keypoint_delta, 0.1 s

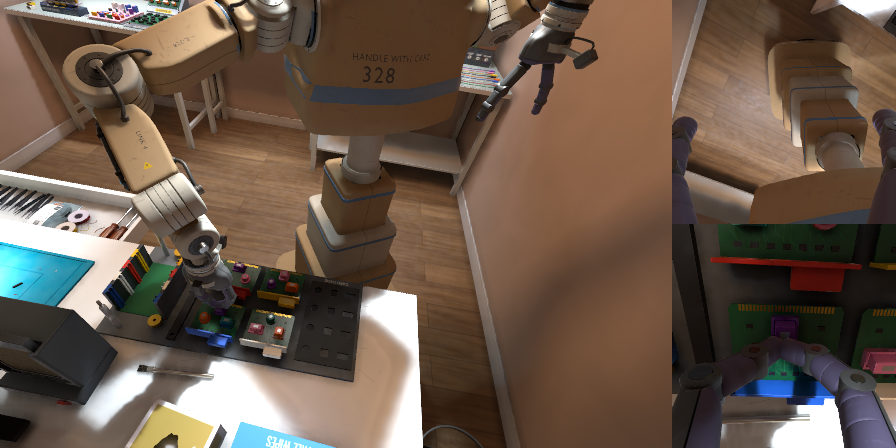R -191 631 335, 0 100 1, 99 0 -16, 0, tips 0 -7 145, 0 3 144. L 380 251 586, 0 100 1, -93 0 -38, 126, tips 0 75 146, 0 -74 147. Base. Camera 689, 8 72 69, 99 -11 0

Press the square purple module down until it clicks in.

R491491494500499500500499500t500524486i500468478 L501499502499501500499501500 B500500500
